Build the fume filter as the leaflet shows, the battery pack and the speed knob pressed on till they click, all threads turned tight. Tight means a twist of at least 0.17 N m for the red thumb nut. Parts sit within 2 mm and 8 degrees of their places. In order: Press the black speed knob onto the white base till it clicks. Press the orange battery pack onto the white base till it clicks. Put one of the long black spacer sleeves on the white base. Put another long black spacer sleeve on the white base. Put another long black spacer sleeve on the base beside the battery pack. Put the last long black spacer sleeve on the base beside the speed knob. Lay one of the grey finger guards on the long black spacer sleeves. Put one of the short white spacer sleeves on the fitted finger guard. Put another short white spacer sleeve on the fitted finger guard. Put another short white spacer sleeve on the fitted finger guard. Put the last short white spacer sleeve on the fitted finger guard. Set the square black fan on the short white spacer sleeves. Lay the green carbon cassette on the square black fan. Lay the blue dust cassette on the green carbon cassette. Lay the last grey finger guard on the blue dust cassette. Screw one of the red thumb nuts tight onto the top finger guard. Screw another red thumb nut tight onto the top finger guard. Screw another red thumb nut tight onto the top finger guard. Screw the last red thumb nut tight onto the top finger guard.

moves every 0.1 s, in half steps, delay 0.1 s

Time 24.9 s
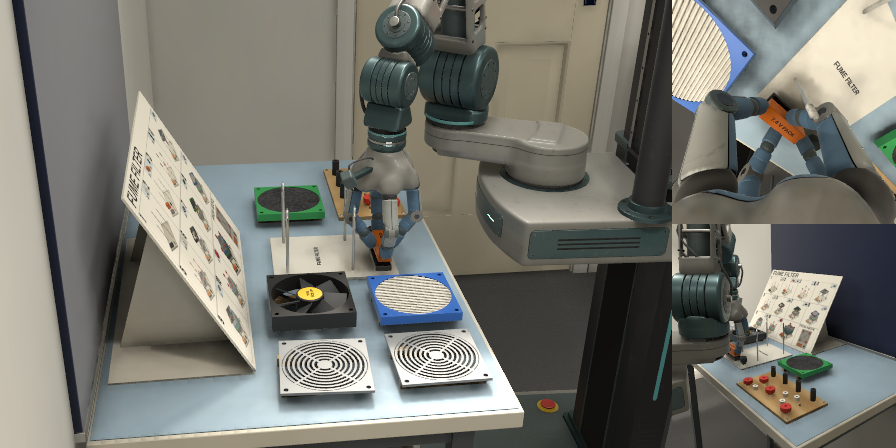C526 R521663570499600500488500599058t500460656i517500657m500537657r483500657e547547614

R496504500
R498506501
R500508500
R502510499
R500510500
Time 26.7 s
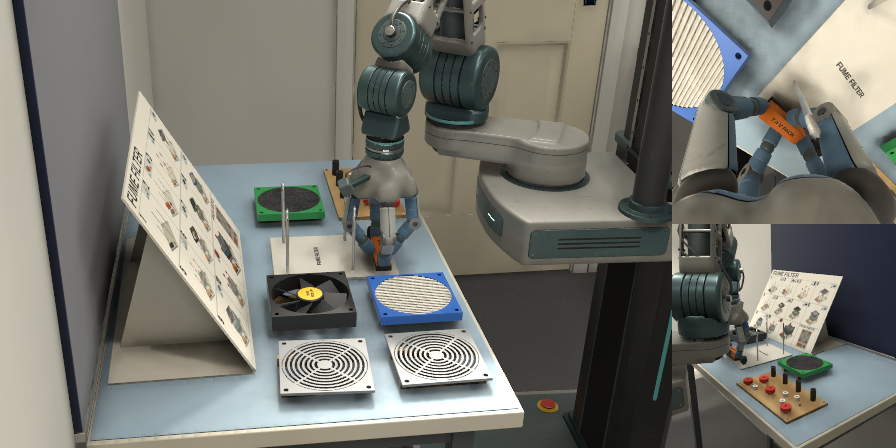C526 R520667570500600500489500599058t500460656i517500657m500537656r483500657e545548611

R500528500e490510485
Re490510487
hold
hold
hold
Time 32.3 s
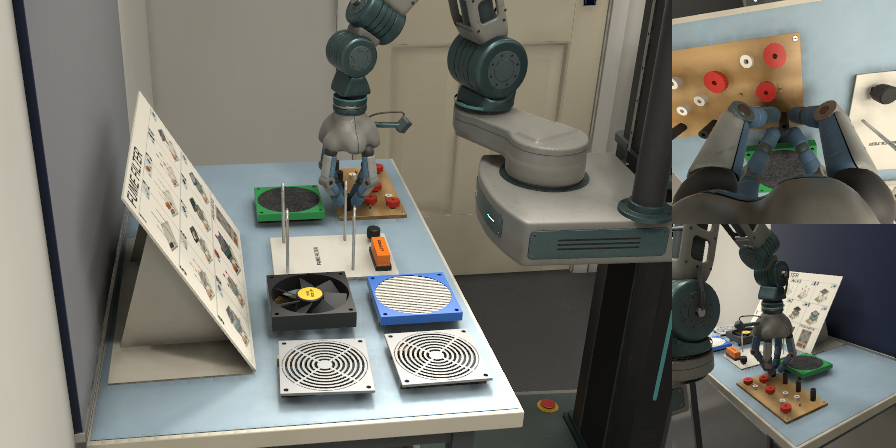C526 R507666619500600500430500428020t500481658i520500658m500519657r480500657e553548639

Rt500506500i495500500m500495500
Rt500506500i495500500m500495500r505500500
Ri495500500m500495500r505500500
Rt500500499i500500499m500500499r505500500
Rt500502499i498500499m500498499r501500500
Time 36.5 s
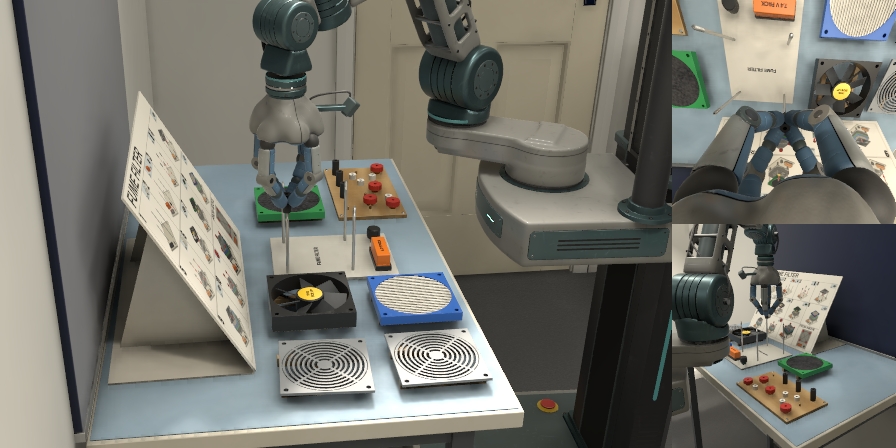C526 R483639559500600500444500417008t500488658i514500658m500515658r487500657e533554607

hold
R500508500
R500522500
R500540500
R500556500
R500568500i484501491m501483491r513501493
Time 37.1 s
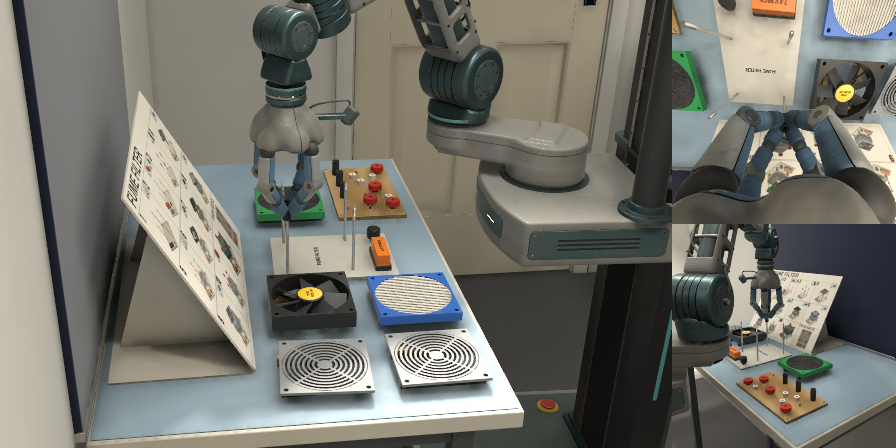C526 R483644559500600500444500417008t500488658i514500658m500515658r487500657e532555606

R500574500
R500572500
R501564502
R501546502
R498528501t500508496i488501493m500487493r510501494
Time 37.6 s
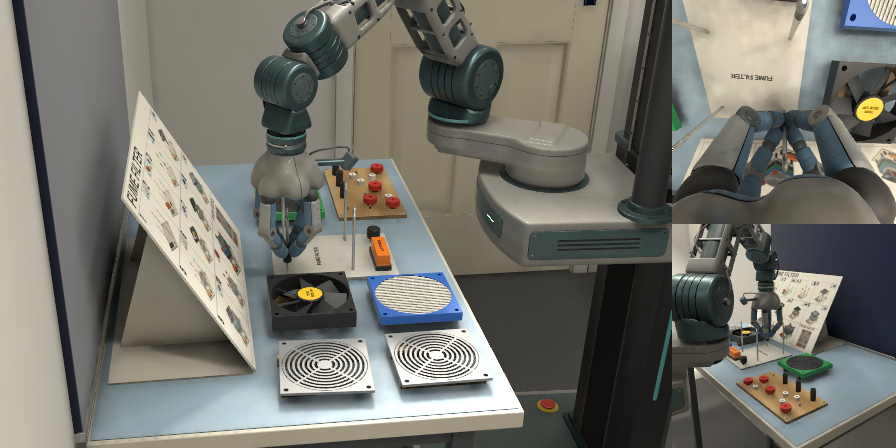C526 R483663559500600500444500417008t500488658i514500658m500514658r487500657e527560602

R498512501t500503499i496500498m500496498r503500498
Rt500499500i501500500m500501500r499500500
Rt500497500i503500500m500503500r497500500
R500500500t500495500i505500500m500505500r495500500
Rt500488499i510500499m500510499r489500500
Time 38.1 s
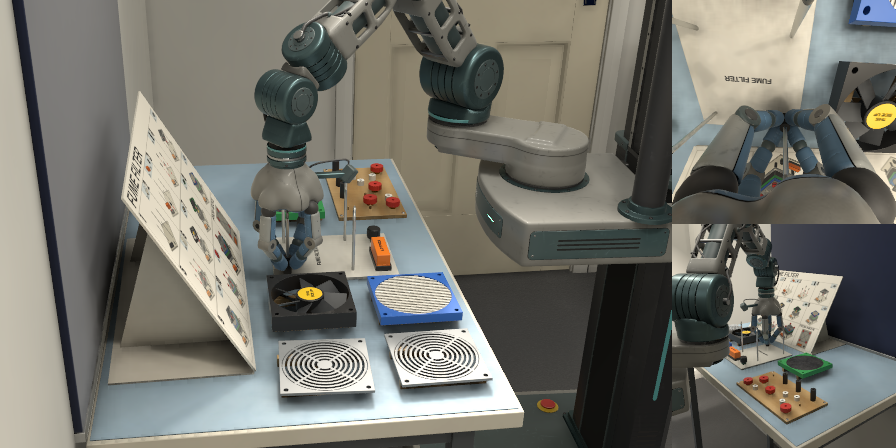C526 R483666559500600500444500417011t500486658i516500658m500516658r485500657e526561601

Rt500490499i508500499m500507499r492500500
Rt500494500i505500500m500504500r495500501
Rt500499500
Rt500501500
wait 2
R500482500
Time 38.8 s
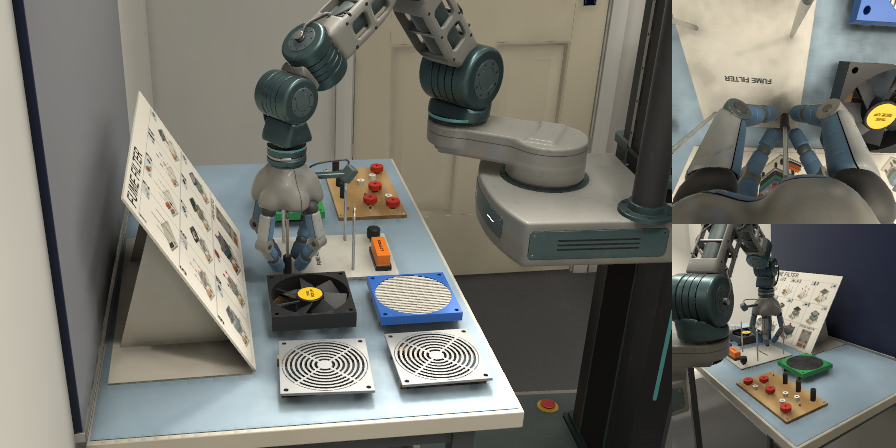C526 R483666559500600500444500417029t500476657i524500658m500524658r476500658e526561601

R500460500
R500428500
R500404500
R502396499502498499500
R500406500
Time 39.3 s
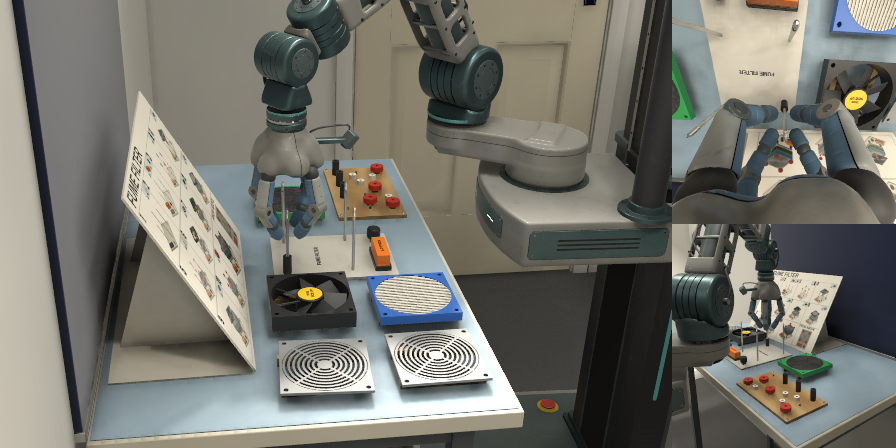C526 R483649559500600499444499417029t500476657i524500658m500524658r476500658e530556605

R500436504502500499500
R504466511
R510488534500502500500
R517498559500504500500
R527500590500506500500
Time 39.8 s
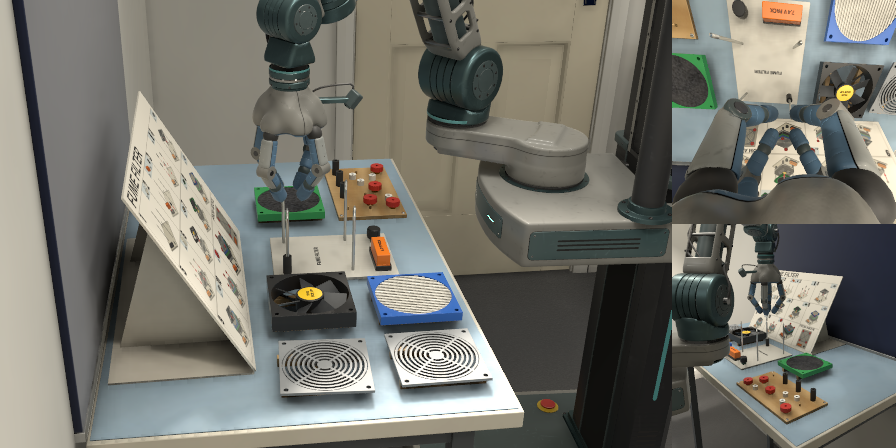C526 R485637564500600500443500417029t500476657i524500658m500524658r476500658e535552610

R534498611500508500500
R537498624502508499500
R538500625502508499500
R538500623501508497500
R539504625499510498500
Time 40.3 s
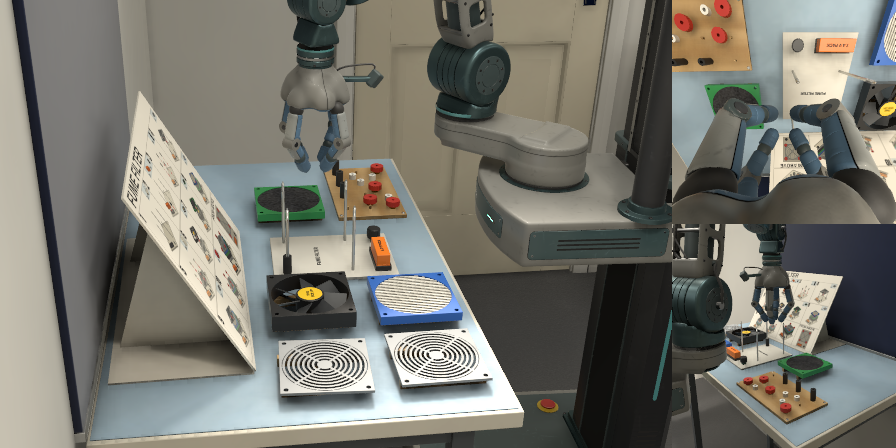C526 R494637594499600500438500422029t500476657i524500658m500524658r476500658e549547630

R537522624500510500500
R535542620502508499500
R530568607502506499500e520502537
R527584590502506499500
R522572568502506499500
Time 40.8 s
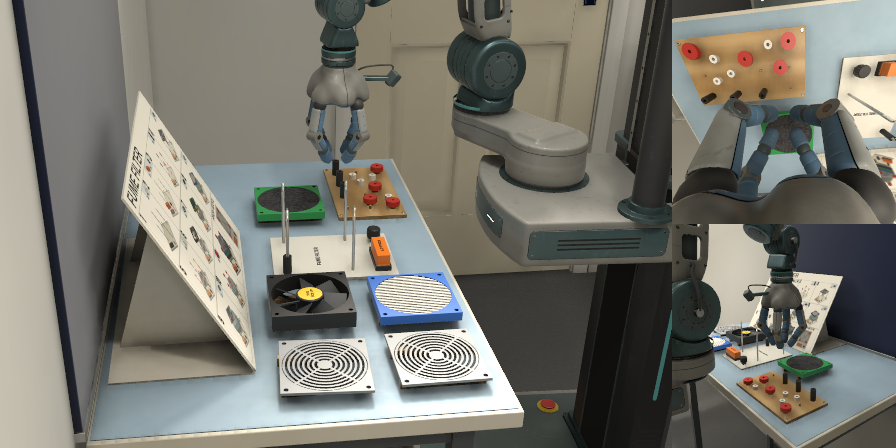C526 R503648625500600500432500427029t500476657i524500658m500524658r476500658e562546644

R512548542
R506524519
R504508507
R500500500
hold
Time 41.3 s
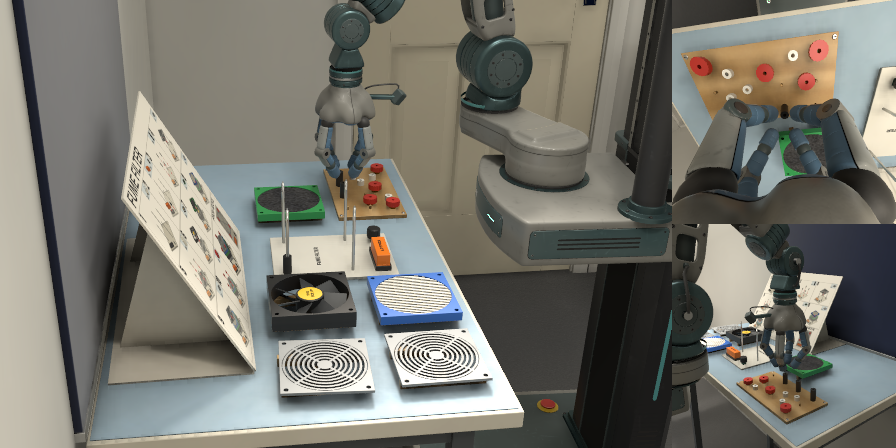C526 R506658633500600500431500428029t500476657i524500658m500524658r476500658e560547646

hold
hold
R499510498
R499522498
R500532500
R500534500
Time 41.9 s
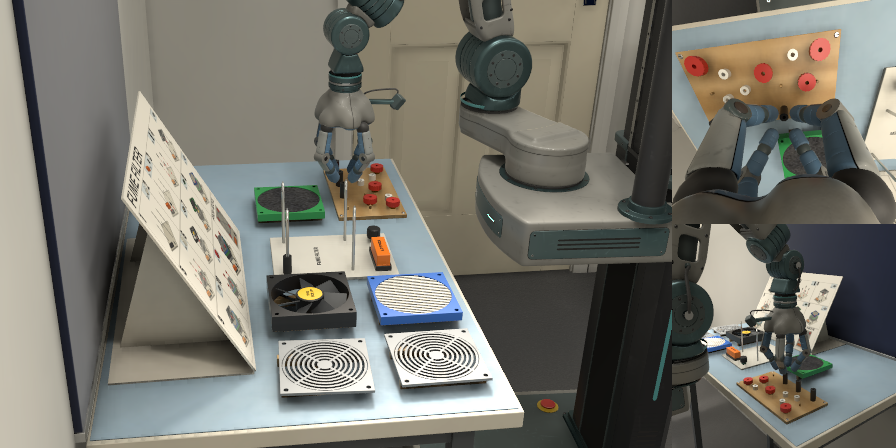C526 R505661633500600501431500428029t500476657i524500658m500524658r476500658e558547646

R500528500
R500518500
hold
hold
Rt500505500i494500500m500494500r506500500
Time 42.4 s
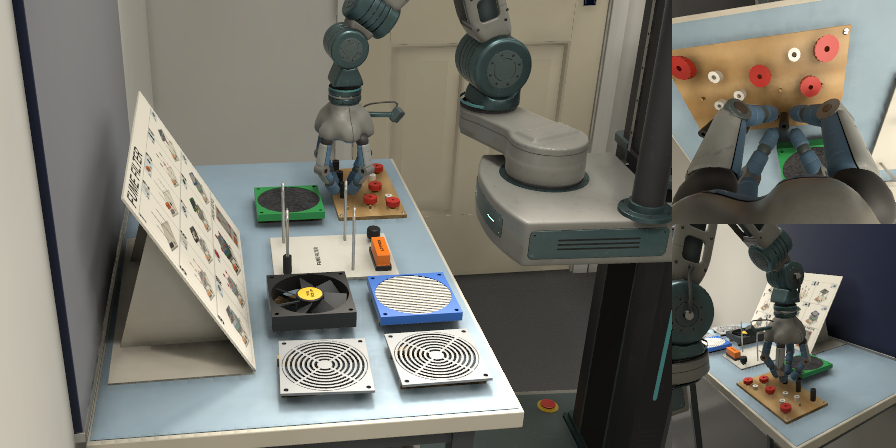C526 R505666633500600501431500428029t500476657i524500658m500524658r476500658e554548645

hold
Rt500505500
Rt500505500i494500500m500494500r506500500
Rt500505500i494500500m500494500r506500500
Rt500505500i494500500m500494500r506500500
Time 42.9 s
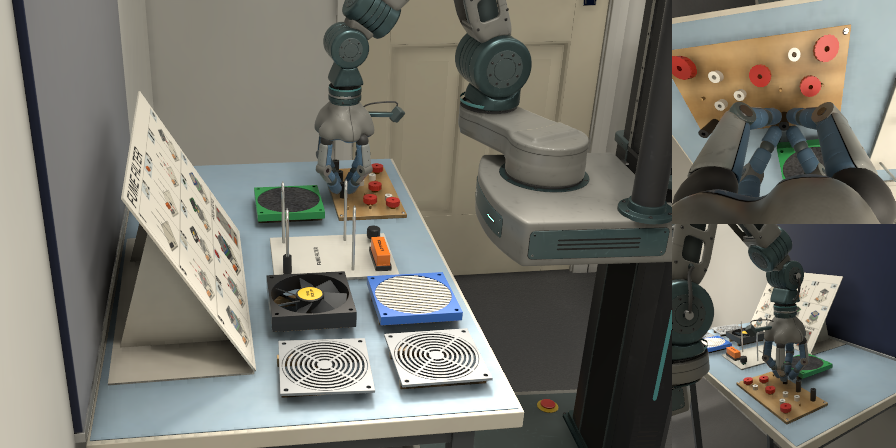C526 R505666633500600501431500428015t500483657i517500658m500517658r483500658e554548645

Rt500505500i494500500m500494500r506500500
R500502500t500503498i495500497m500495497r505500497
Rt500506496i489500493m500490493r511500493
Rt500509494i484500490m500484490r516500490
hold
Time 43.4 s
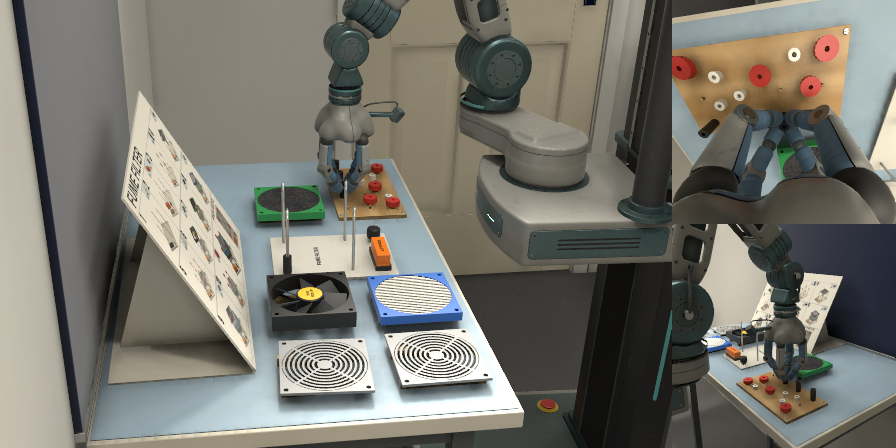C526 R505666633500600501431500428009t500486657i514500658m500514657r486500658e554548645

Rm500486492
hold
hold
R499484498
R496466493
R489442476
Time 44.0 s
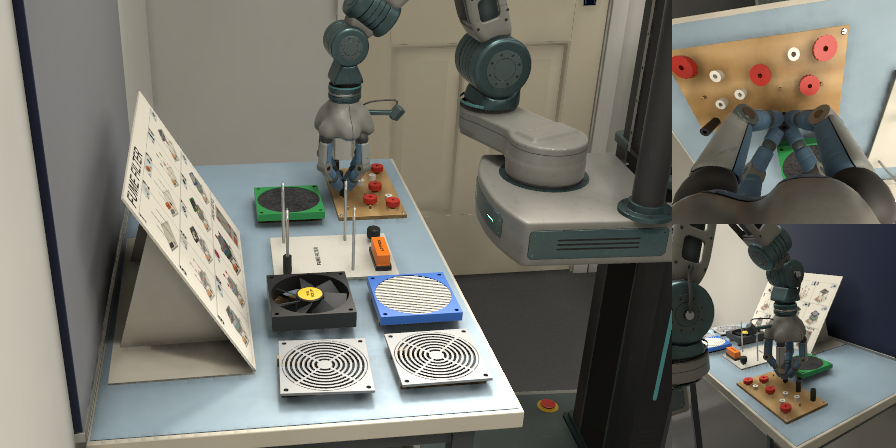C526 R505664633500600501431500428008t500486657i514500657m500513657r487500657e554548645

R479420459
R468410442
R461412430
R456416421
R455418415
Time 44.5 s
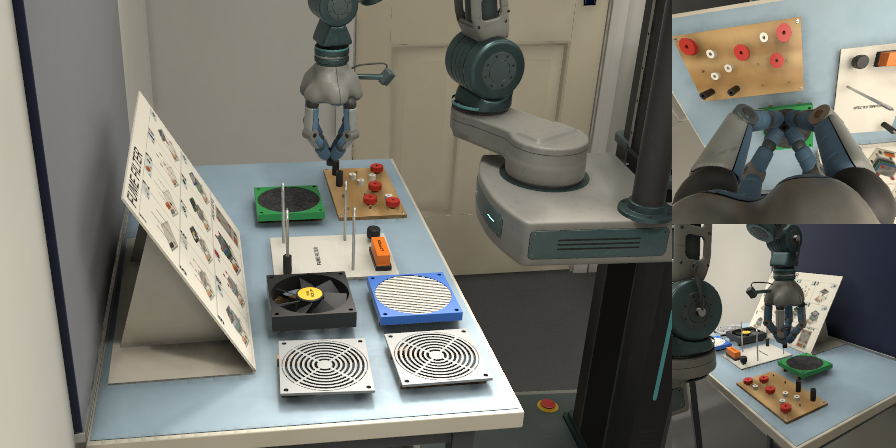C526 R498642619500600501431500428008t500486657i514500657m500513657r487500657e559546643

R452428410
R450442406
R448466403
R450488406
R458516425
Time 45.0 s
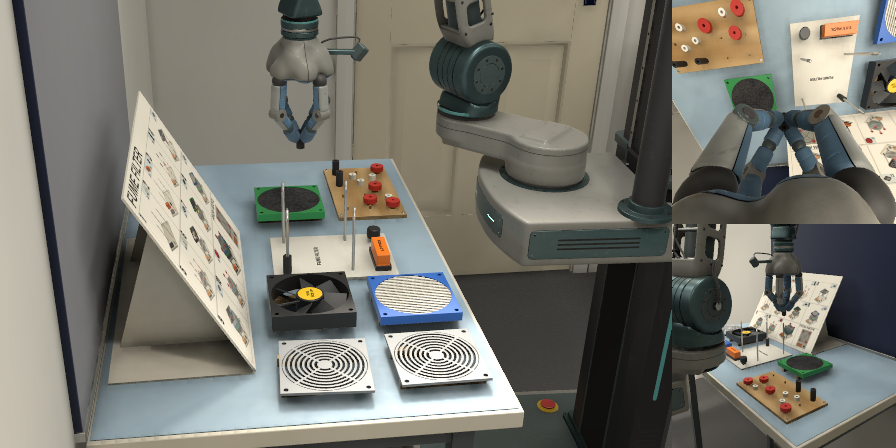C526 R485628595500600501431501428008t500486657i514500657m500513657r487500657e548547631

R470536446
R483542470e474516482
R493534488
R499520498
R500506500498500501500
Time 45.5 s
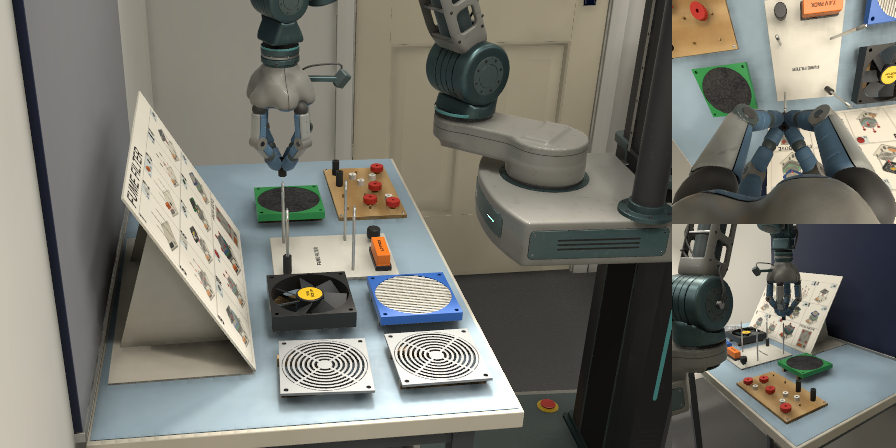C526 R480636585500600501431501428008t500486657i514500657m500513657r487500657e538551622

hold
hold
R500500500
hold
hold
R502504499
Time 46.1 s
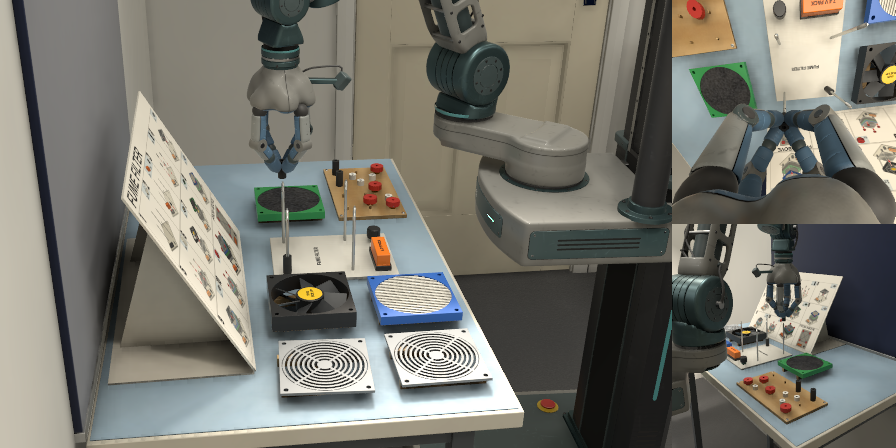C526 R480636585500600500431500428008t500486657i514500657m500513657r487500657e538551623

R501508497
R501510497
R500512500
R500512500
R500508500
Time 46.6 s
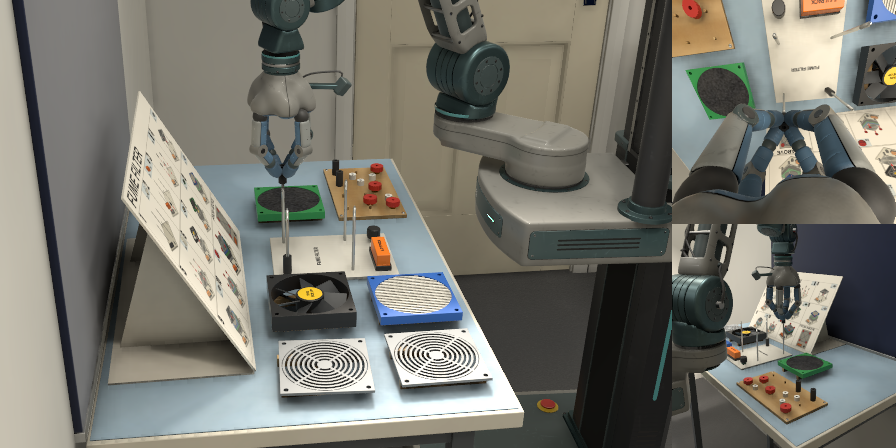C526 R480638585500600500431500428008t500486657i514500657m500513657r487500657e537551622

hold
hold
hold
R500510500
R500522500
R500540500
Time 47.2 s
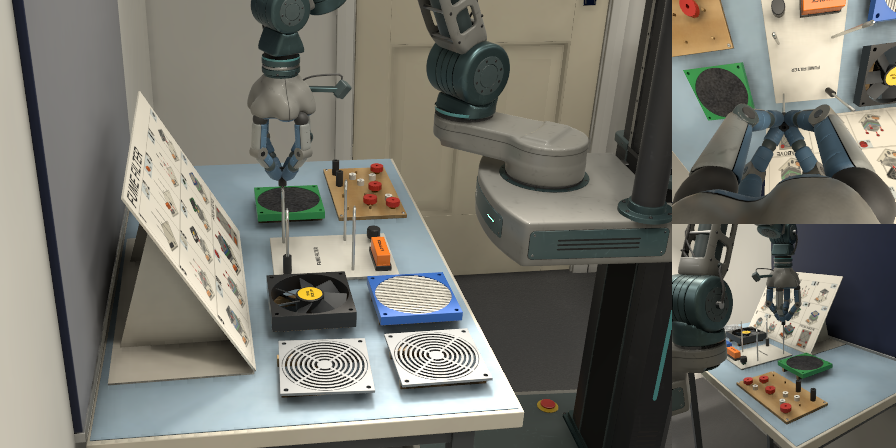C526 R480640585500600500431500428008t500486657i514500657m500513657r487500657e537551622

R500556500
R500568500
R500572500
R500570500
R500564500
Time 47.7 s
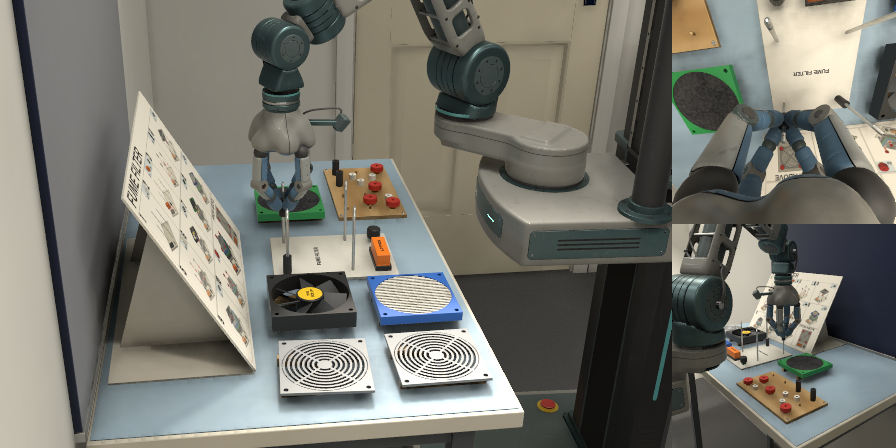C526 R480655585500600500431500428008t500486657i514500657m500513657r487500657e532555619

R500548500
R500530500t500506497i488500494m500490495r511500494
Rt500502499i496500498m500497498r504500498
Rt500499500i501500500m500501500r499500500
Rt500497500i503500500m500503500r497500500
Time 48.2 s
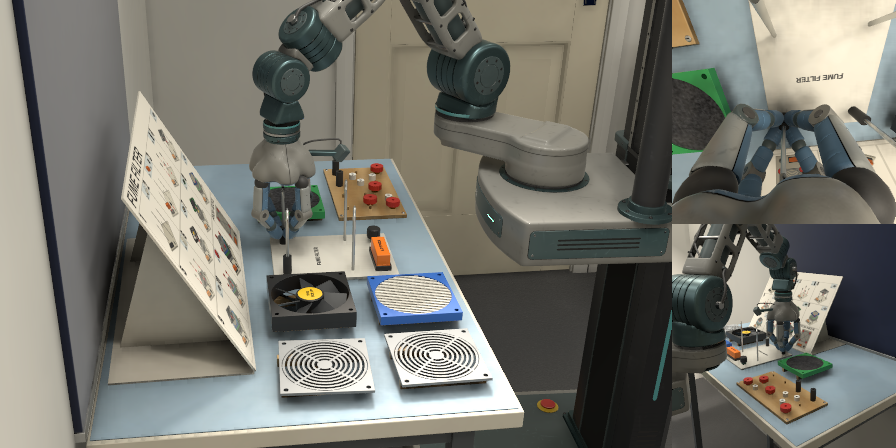C526 R480666585500600500431500428009t500486657i514500657m500513657r487500657e528558616

Rt500495500i505500500m500505500r495500500
Rt500491500i509500500m500509500r490500500
Rt500493500r492500500
Ri505500500m500505500
Rt500499501r498500500
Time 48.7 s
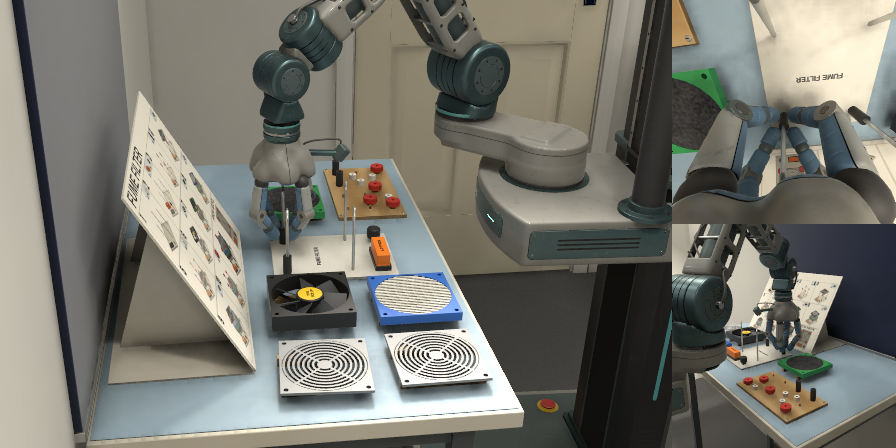C526 R480666585500600500431500428025t500477657i522500658m500522657r478500658e528558616

hold
hold
R500484500
R500466500
R500436500
R500410500
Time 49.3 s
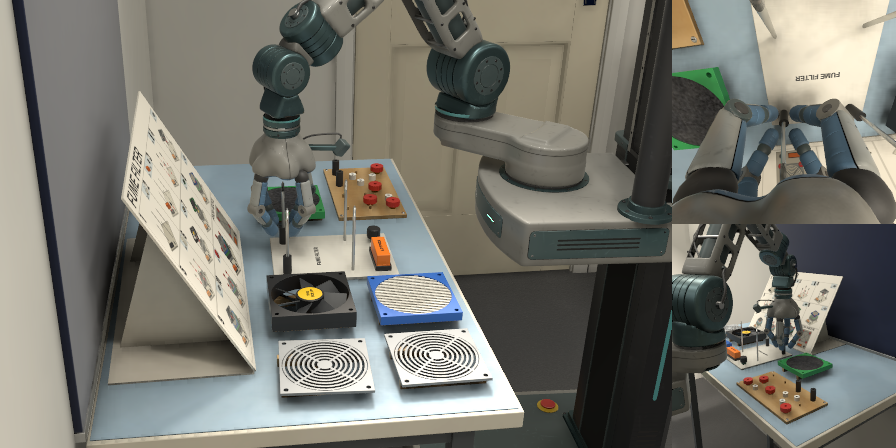C526 R480663585500600500431500428028t500476658i524500658m500523657r476500658e530556617

R501396502
R504394507
R508404523
R517420543
R526450572
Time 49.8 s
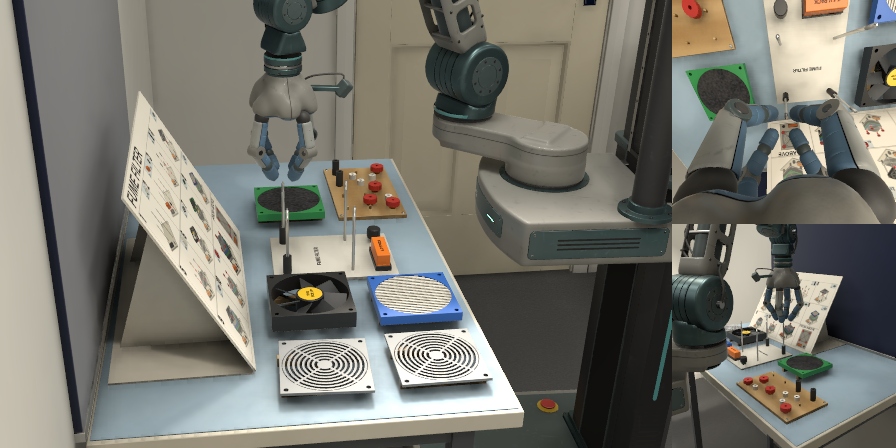C526 R481637586499600500431499428028t500476658i524500658m500523657r476500658e539550623

R535476595
R541492607
R544502613
R544520613
R542540609
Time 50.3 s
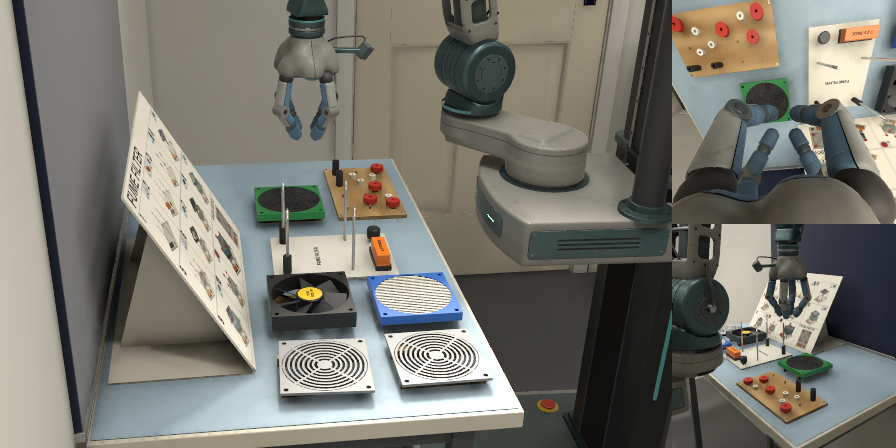C526 R490630611499600500431499428028t500476658i524500658m500523657r476500658e555546638

R538560602
R536576594e521504534
R534586586
R532586578
R522568556
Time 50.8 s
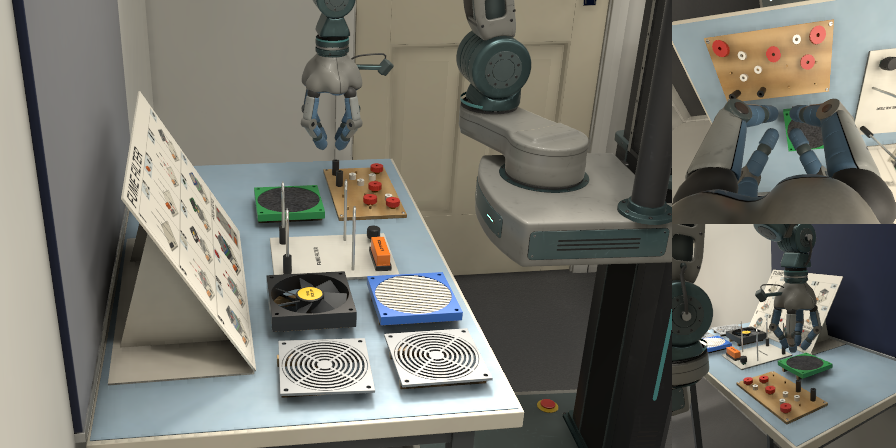C526 R500647638500600500431500428028t500476658i524500658m500523657r476500658e562547648

R513544536
R506520519
hold
R500500500
R499500498
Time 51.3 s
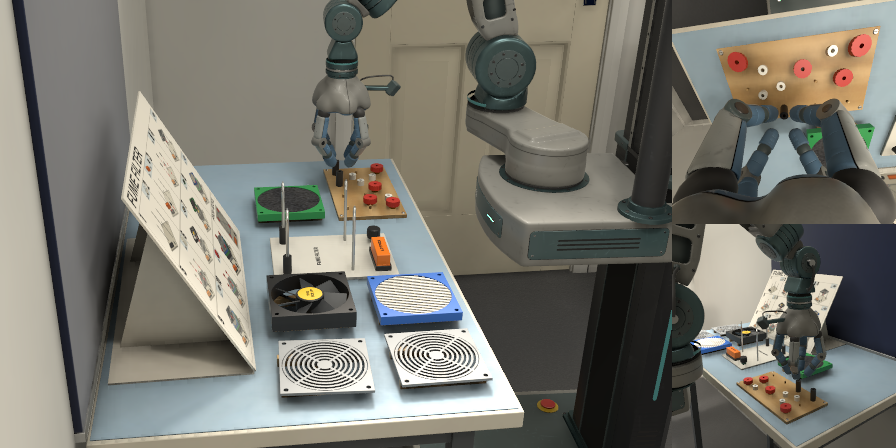C526 R504658647500600500431500428028t500476658i524500658m500523657r476500658e560548650

R499502498
R499510498
R499520498
R498530501
R500534500
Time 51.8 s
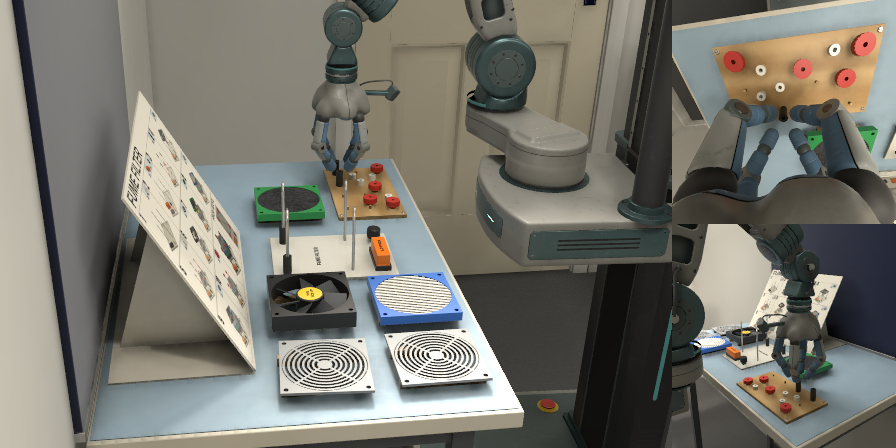C526 R504661647500600500431500428028t500476658i524500658m500523657r476500658e559548650

R500528500
R500516500
R500506500
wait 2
R500500500t500506500i495500500m500496500r505500500
hold
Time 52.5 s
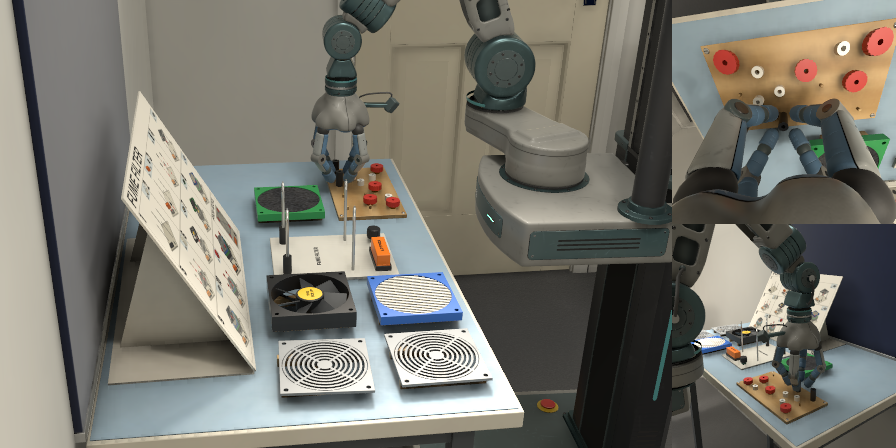C526 R504666647500600500431500428028t500476658i524500658m500523657r476500658e554549650

Rt500506500i495500500m500496500r505500500
Rt500506500i495500500m500495501r505500500
Rt500506500i495500500m500496500r505500500
Rt500506500i495500500m500495500r505500500
Rt500506500i495500500m500494500r505500500
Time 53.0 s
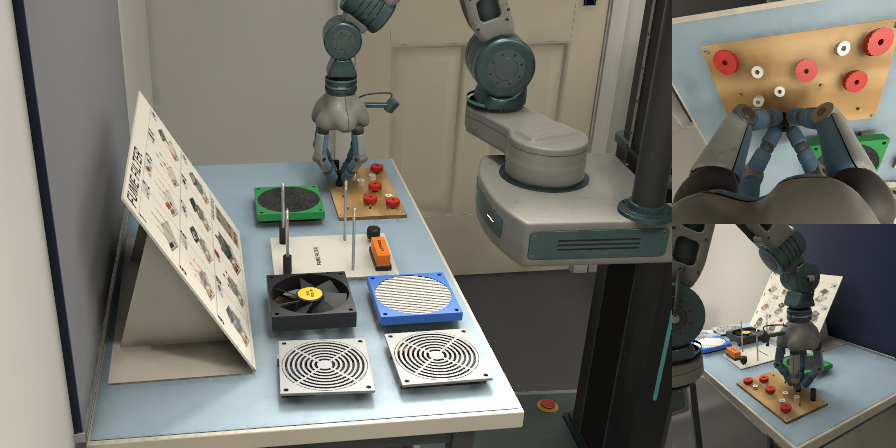C526 R504666647500600500431500428013t500485658i517500658m500518658r483500658e554549650

Rt500501499i494500500m500499500r503500500
Rt500505497i495500497m500495497r505500497
R500502500t500508495i490500494m500489493r511500494
Rt500511495i487500492m500485492r514500492
Rt500508496i490500494m500488494r511500494
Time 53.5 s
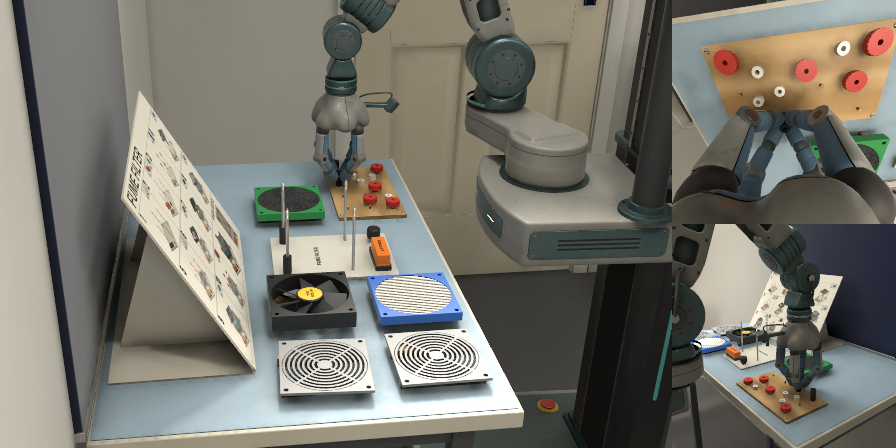C526 R504666647500600500431500428010t500488658i514500658m500516658r486500658e554549650

hold
hold
R500482500t500508496i489500494m500488494r511500494
R501460497
R500428484m500487494r512500494
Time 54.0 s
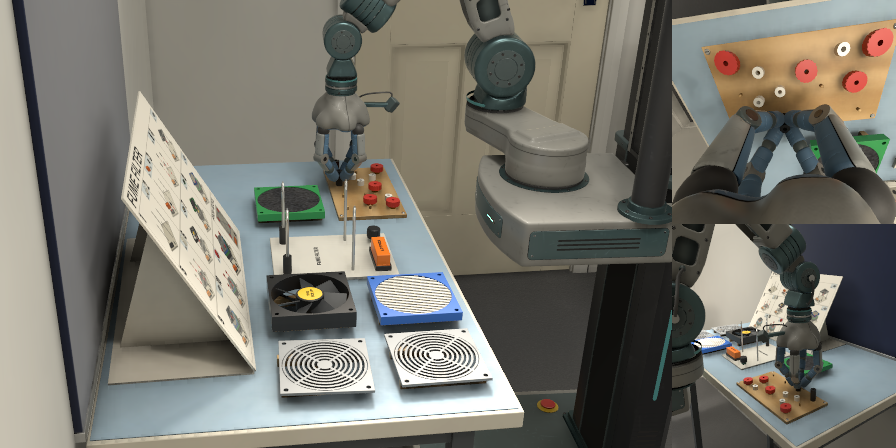C526 R504665647500600500431500428009t500488658i514500657m500516657r486500657e555549650

R502404467t500509495i488500493m500486493r513500493
R504394441500498500500t500510495i486500493m500485492r514500493
R505400415500494500500i486500492r515500492
R506424391499492498500m500484492
R507448377499492498500
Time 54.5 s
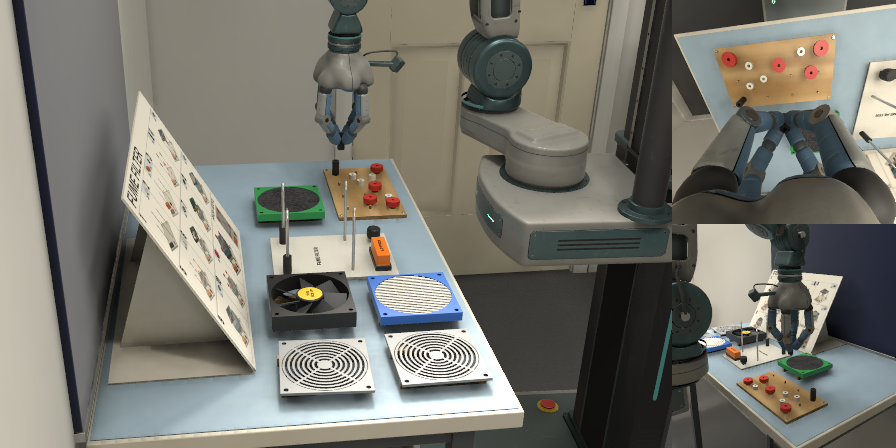C526 R504641635499600500432499427008t500489657i513500657m500516657r486500657e569545648

R508474370499492498500
R509492367499492498500
R508500365500492500500
R509500367500492500500
R510500369499492498500
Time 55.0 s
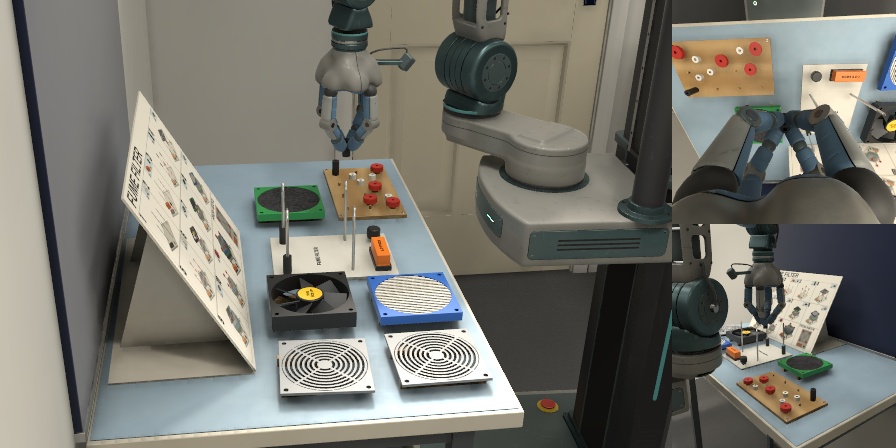C526 R506634601499600501437500422008t500488658i513500657m500515657r486500657e562545641

R508500370497492499500
R506500380498492501500
R507500393498494501500
R506500424498496501500
R503502452
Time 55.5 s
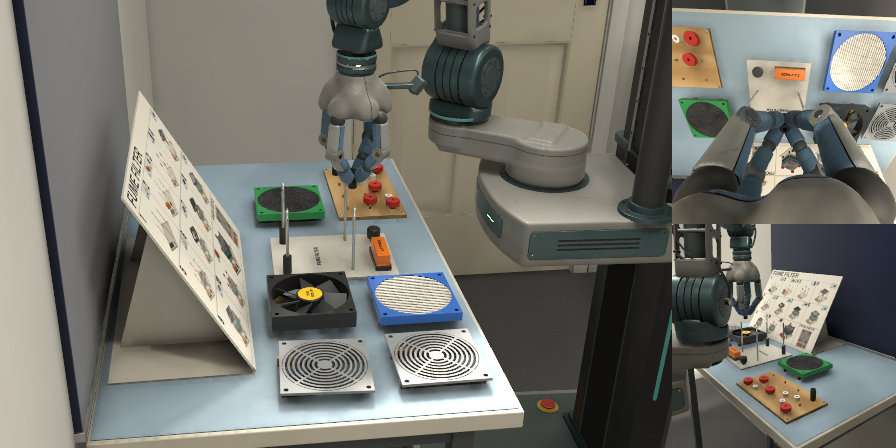C526 R509634568499600501443500418008t500488658i513500657m500515657r486500657e550546623

R500508479
R499514494499498498500
R500512500
R499504503498500501500
hold
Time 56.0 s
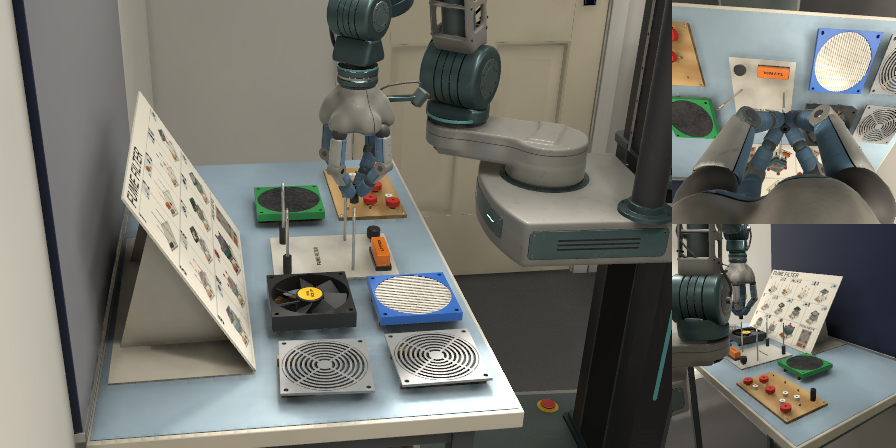C526 R509636562500600501444500417008t500488658i513500657m500515657r486500657e548547617

R501500502
hold
R502502499
R503504501502500499500
R503508501
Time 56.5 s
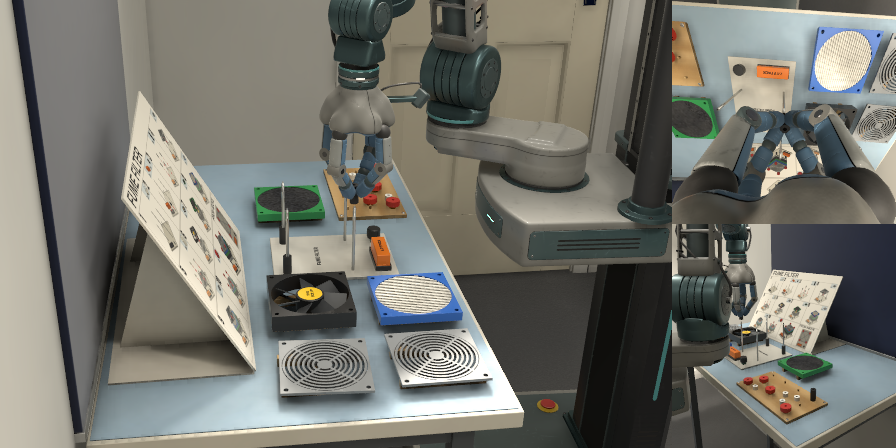C526 R509636562499600500444499417008t500488658i513500657m500515657r486500657e548547618

R500512500
R500512500
R500510500
hold
hold
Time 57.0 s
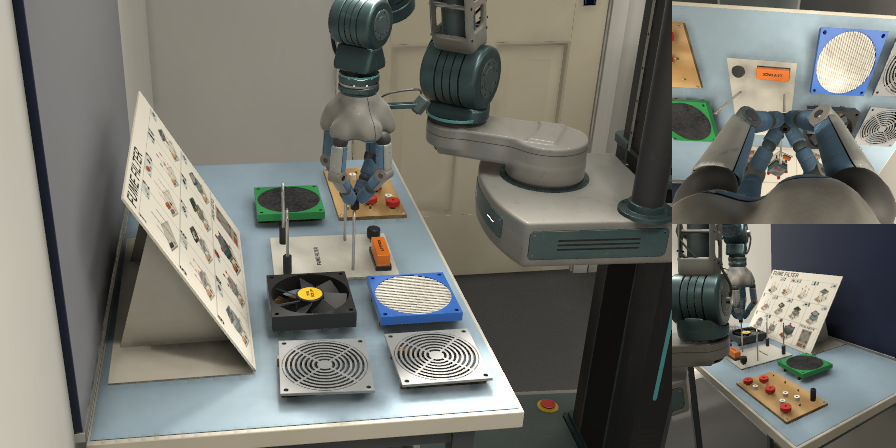C526 R509639562500600501444500417008t500488658i513500657m500515657r486500657e547547617

hold
R500510500e497508502
R500522500
R501540502
R500556500
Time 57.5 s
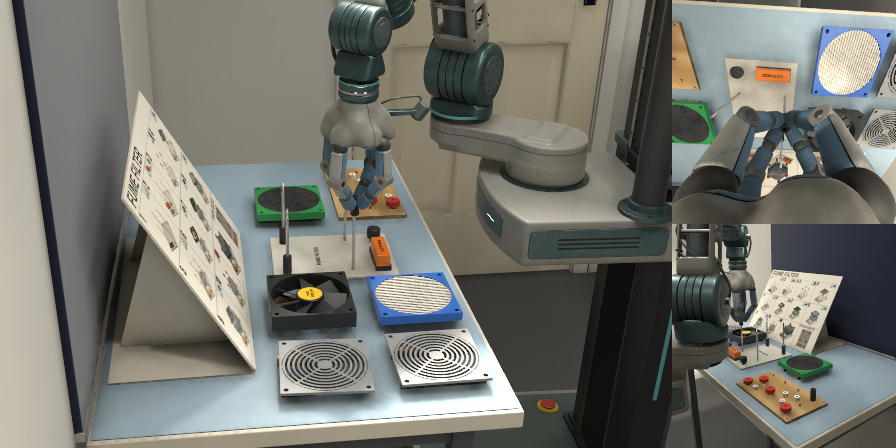C526 R509641562500600501444500417008t500488658i513500657m500515657r486500657e547548617

R500570500
R500572500
R500570500
R500564500
R500546500
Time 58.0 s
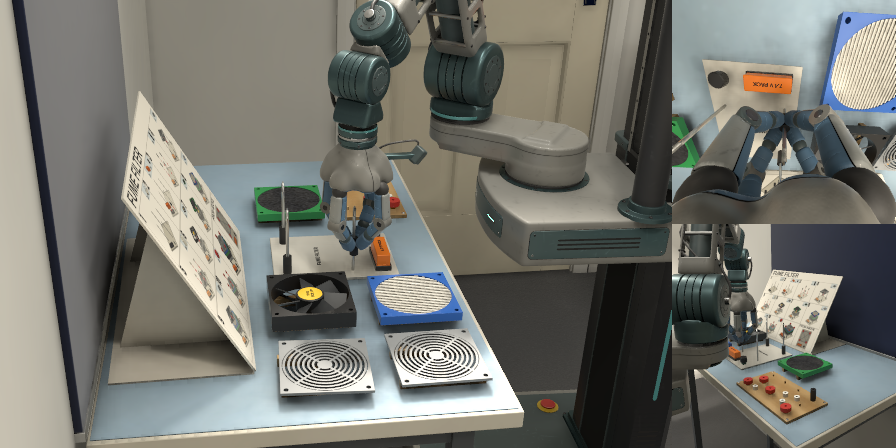C526 R509661562500600501444501417008t500488658i513500657m500515657r486500657e542552610

R500528500t500508496i490500495m500488494r511500494
R500512500t500503499i497500498m500496498r504500498
Rt500499500i501500500m500501500r499500500
Rt500497500i503500500m500503500r497500500
Rt500495500i505500500m500505500r495500500
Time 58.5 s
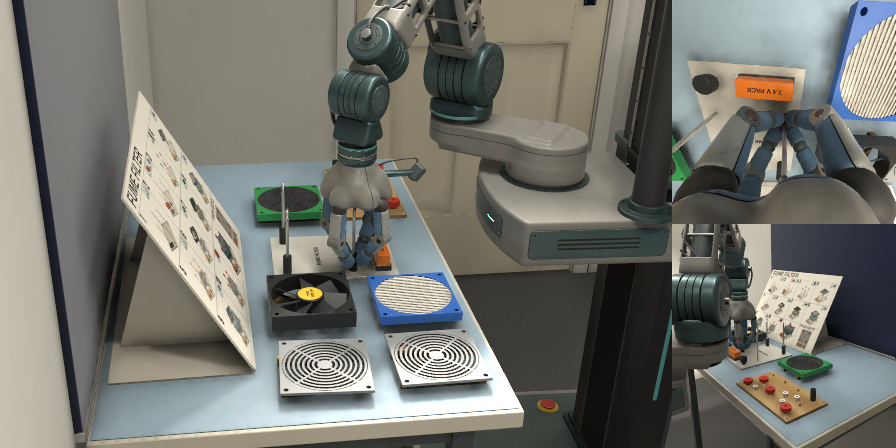C526 R509666562500600501444500417011t500487658i515500657m500517658r485500658e540554607

Rt500488499i511500500m500510500r489500500
Rt500490499i508500500m500507500r492500500
Rt500494500i505500500m500503500r495500500
Rt500499500i501500500
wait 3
R500482500
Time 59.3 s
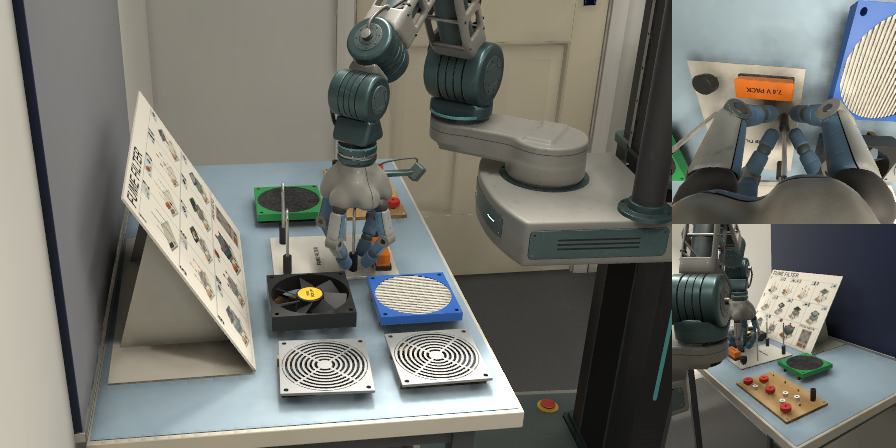C526 R509666562500600501444500417028t500476657i524500657m500524658r476500657e540554607

R500460500
R500428500
R500402500
R500392500
R499398503
